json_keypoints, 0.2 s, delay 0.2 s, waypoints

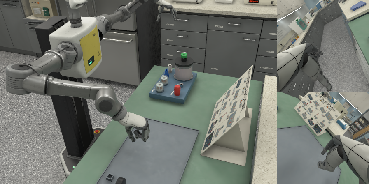R 583 -533 158, 1 -2 -100, 96 26 0, 15, tips 15 29 134, 17 73 136, 7 47 80, -11 43 71. L 443 539 275, 0 -1 -100, -93 -36 1, 104, tips 9 10 133, 25 -112 135, 7 -113 135, -11 -113 131. Base. Camera 888 -1304 954, -29 77 -56, 95 31 -7
{"right": {"points": [581.3, -530.6, 278.3, 565.6, -537.6, 158.2, 599.5, -528.4, 158.4], "thumb": [15.0, 28.5, 133.9], "index": [16.6, 72.7, 135.6], "middle": [7.2, 46.9, 79.6], "ring": [-10.6, 43.4, 71.4]}, "left": {"points": [443.9, 539.4, 395.0, 385.6, 516.4, 275.4, 501.0, 561.0, 274.6], "thumb": [8.8, 9.9, 133.1], "index": [24.9, -112.5, 134.8], "middle": [6.5, -112.6, 135.3], "ring": [-11.4, -113.2, 131.3]}, "base": [0.0, 0.0, 0.000]}

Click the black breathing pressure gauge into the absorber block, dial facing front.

{"right": {"points": [563.7, -649.3, 277.8, 546.3, -649.5, 157.9, 581.0, -650.0, 157.8], "thumb": [14.7, 29.2, 133.9], "index": [16.5, 72.4, 135.6], "middle": [7.0, 45.7, 78.6], "ring": [-10.6, 43.7, 69.8]}, "left": {"points": [444.0, 540.0, 394.7, 385.7, 517.1, 275.1, 501.1, 561.7, 274.3]}, "base": [-0.1, 0.0, 0.001]}
